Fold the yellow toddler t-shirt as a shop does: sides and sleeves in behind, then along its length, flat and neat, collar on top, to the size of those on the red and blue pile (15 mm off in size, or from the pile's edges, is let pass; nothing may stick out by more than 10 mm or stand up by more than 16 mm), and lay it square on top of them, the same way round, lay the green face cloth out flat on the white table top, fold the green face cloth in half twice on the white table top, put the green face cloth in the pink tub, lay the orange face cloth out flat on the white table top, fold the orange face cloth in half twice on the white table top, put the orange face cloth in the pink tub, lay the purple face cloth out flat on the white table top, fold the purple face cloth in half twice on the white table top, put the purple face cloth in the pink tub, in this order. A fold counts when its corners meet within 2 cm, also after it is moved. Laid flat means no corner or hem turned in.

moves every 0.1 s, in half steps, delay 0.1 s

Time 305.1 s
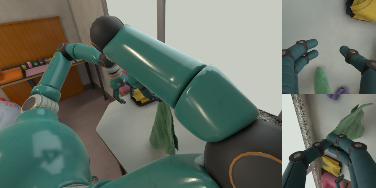C534 R513562343551582527433558453000t500493646i512505648m488504646e527538272 L473607405521597516578474556040t500529646i512472646m488472647e399551436

hold
hold
hold
hold
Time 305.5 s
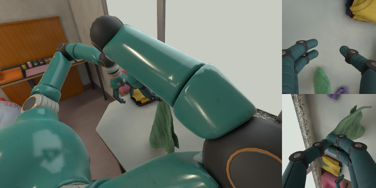C534 R513562344551582526433557452000t500493646i512505648m488504646e527538272 L473607406521597515578474556040t500529646i512472646m488472647e398551436

hold
hold
hold
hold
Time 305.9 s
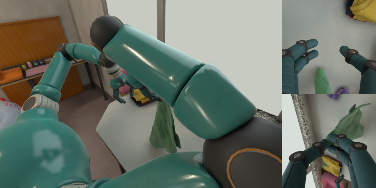C534 R513562344551582526433557452000t500493646i512505648m488504646e527538272 L473608406521597515578474556040t500529646i512472646m488472647e398551436

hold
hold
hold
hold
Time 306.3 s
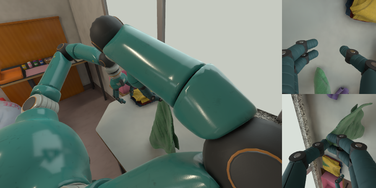C534 R513562344551582526433557452000t500493646i512505648m488504646e527538272 L473608406521597515578474556040t500529646i512472646m488472647e398551436

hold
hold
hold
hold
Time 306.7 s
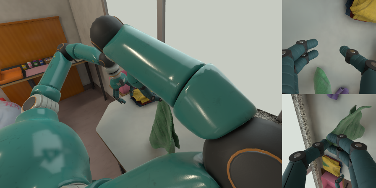C534 R513562344551582526433557452000t500493646i512505648m488504646e527538272 L473608406521597515578474556040t500529646i512472646m488472647e398551436

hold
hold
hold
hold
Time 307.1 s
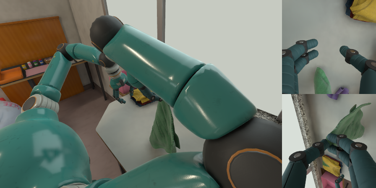C534 R513562344551582526433557452000t500493646i512505648m488504646e527538272 L473608406521597515578474556040t500529646i512472646m488472647e398551436

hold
R503490507495486493500 L502500500495500497500
R507482514491472486500 L504500499491502494500
R509480516489468484500 L506500499489502494500
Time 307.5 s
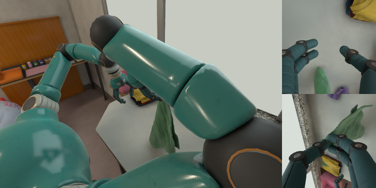C534 R513562344552581527437558449000t500493646i512505648m488504646e527538272 L474608406522597514578474557040t500529646i512472646m488472647e398552437

R507480516489468484500 L506500499487502493500
R507480514489468484500 L506502501487502493500
R507482514489468484500 L504502501489500494500
R507484514491468484500 L504500499489500494500
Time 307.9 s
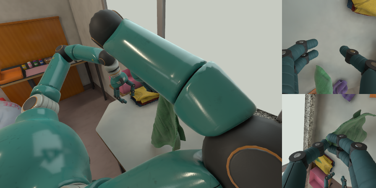C534 R515557348554577533458559431000t500493646i512505648m488503646e527538273 L475608405527596505578475558040t500529646i512472646m488472647e394554438

R507484514491468484500 L506500499487502493500
R506486513489468484500e500500492 L506500499487502493500
R506488513489468484500 L504502499489502494500
R506490511487468483500 L504500499489502494500
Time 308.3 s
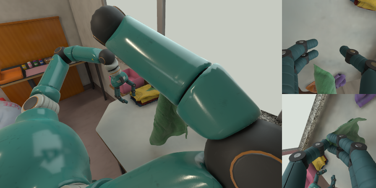C534 R517554351554573541484556419000t500493646i512505648m488503646e528539272 L476608405531595496577477559040t500529646i512472646m488472647e391557439

R506492511485470483500 L506500499489502494500
R506492513483472482500 L506502499487502495500
R504492513482474480500 L504502501487502493500
R504494513482474480500 L504502501489500494500
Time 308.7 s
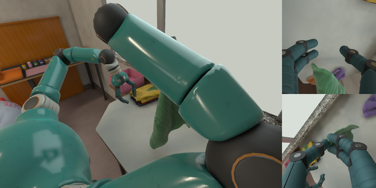C534 R518552354554571545510547412000t500494646i512505648m488503646e528539273 L478608404535593487577479560040t500529646i512472646m488472647e388559440

R504494513482474480500 L504500499489502494500
R504494511481474482500 L506500499489502494500
R504494511481474482500 L506502499487502493500
R504494511482474480500 L506502499487502493500
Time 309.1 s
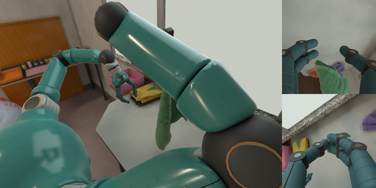C534 R519550357555570545533531411000t500494646i512504647m488503646e528539275 L479608404540589479577480561040t500529646i512472646m488472647e386561441

R502496511482474480500 L504502499489502494500
R502496511481474482500 L506500499489500494500
R502496511481474482500e496494501 L506500499487500493500
R502498509482474480500 L506502499487502493500
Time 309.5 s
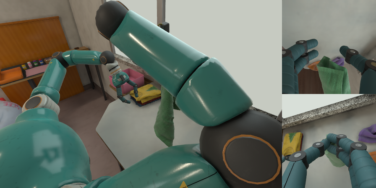C534 R519549359556569546554512417000t500494646i512504647m488503646e528539277 L480608404544585471576482562040t500529646i512472646m488472647e383563441

R503498507482474480500 L504502499489502494500
R503500507480474480500 L504502499489502496500
R500500508479474482500 L506500499489502494500
R501500506479474482500 L506502499487502493500
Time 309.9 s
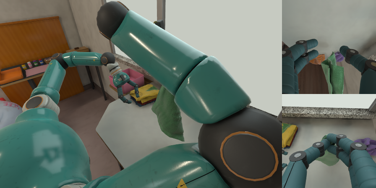C534 R520549361557567547569491429000t500494646i512504647m488503646e528538277 L481608403547580463576484563040t500529646i512472646m488472647e382565442

R501498506479474482500 L506502499487502493500
R501500506479476482500 L506502499489502494500
R501500506479476484500 L504500499489500494500
R501500504479474484500 L504502499487500493500e494500499
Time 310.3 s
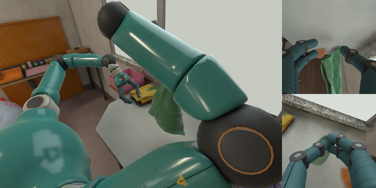C534 R520549362558567547579470446000t500494646i512504647m488503646e528538279 L483609403550574456577486563040t500529646i512472646m488472647e380568442

R501500504479474482500 L506502499487502493500
R501500504479474482500 L506500499489502494500
R501500506479476482500 L504502499489502494500
R499500504479476482500 L504502499487502493500
